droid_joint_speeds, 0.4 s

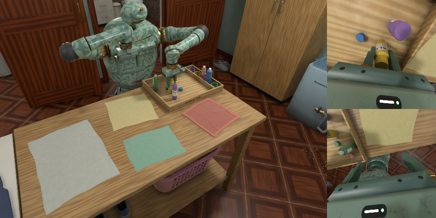R joints 134 43 -81 127 -100 123 -135, 382 -154 210, 0 0 -100, 0 -100 0, 110. L joints 125 26 -103 108 133 -97 109, 491 76 77, 1 0 -100, 0 -100 0, 35. Torso joints 166. Base. Camera 1393 -556 795, -65 41 -64, 53 85 0

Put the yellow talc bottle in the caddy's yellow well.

[0.00, 0.00, 0.00, 0.00, 0.00, 0.00, 0.00, 0.00, 0.30, 0.16, 0.05, 0.13, 0.35, -0.16, 0.02, 0.72, 0.000, 0.000, 0.000, 0.000]
